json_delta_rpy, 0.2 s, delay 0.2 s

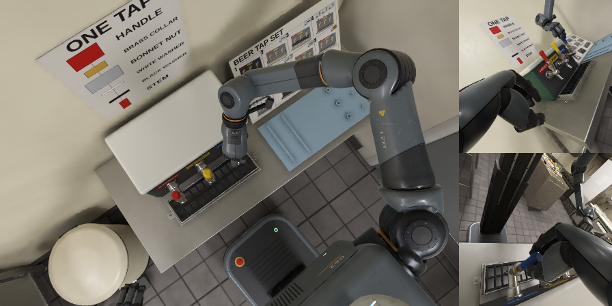R 458 -114 1057, 1 0 -100, -73 68 -1, 17, tips 17 29 123, 25 63 125, 6 63 123, -13 40 64. L 331 371 976, 37 -39 -84, -61 59 -54, 22, tips 17 -27 123, 25 -66 124, 6 -66 125, -14 -66 121. Base. Camera 316 44 2107, 15 -13 -98, -65 -76 0

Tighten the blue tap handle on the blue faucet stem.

{"right": {"position": {"x": 0.3, "y": 1.2, "z": -0.2}, "rotation": {"roll": 0.1, "pitch": -0.1, "yaw": -23.9}, "grip": 0.01, "thumb": {"thumb_x": 0.1, "thumb_y": 1.7, "thumb_z": -0.4}, "ring": {"ring_x": 0.0, "ring_y": 0.0, "ring_z": -1.7}}, "left": {"position": {"x": -0.3, "y": 0.3, "z": 0.1}}}
